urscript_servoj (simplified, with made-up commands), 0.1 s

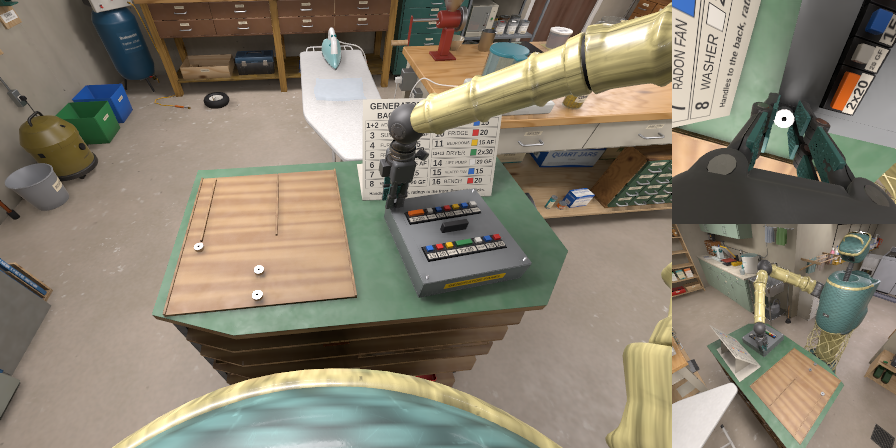R joints 120 30 39 101 -66 -54 132, 760 -175 970, 0 0 -100, -99 -16 0, 23. Torso joints 720. Base. Head -1 48. Camera 129 -2 1566, 67 -1 -74, -2 -100 0
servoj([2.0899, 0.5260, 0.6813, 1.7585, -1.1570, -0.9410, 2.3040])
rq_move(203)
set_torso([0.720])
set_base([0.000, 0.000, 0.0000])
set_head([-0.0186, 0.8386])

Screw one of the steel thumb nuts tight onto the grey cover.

servoj([2.0944, 0.5220, 0.6760, 1.7590, -1.1496, -0.9406, 2.3334])
rq_move(228)
set_base([0.000, 0.000, -0.0005])
